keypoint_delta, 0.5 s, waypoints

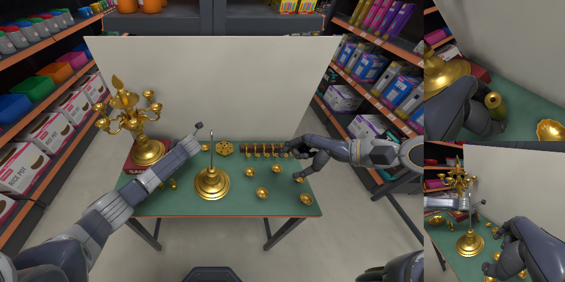R 212 382 270, -53 85 -6, -40 -18 90, 32, tips 15 14 124, 15 79 125, 6 44 74, -10 40 66, -21 39 59. L -132 640 534, 19 93 32, 87 0 -50, 26, tips 15 -17 125, 15 -74 126, 6 -43 74, -10 -40 66, -22 -39 60. Base. Head 0 47. Camera 672, 0 73 68, 100 0 0

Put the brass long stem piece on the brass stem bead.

R500500499502501497499500505t500500500i500500500m500500500r500500500l500500500 L501499500480501510516500490t502474494i503527492m500500497r500500497l500500497 B500500500
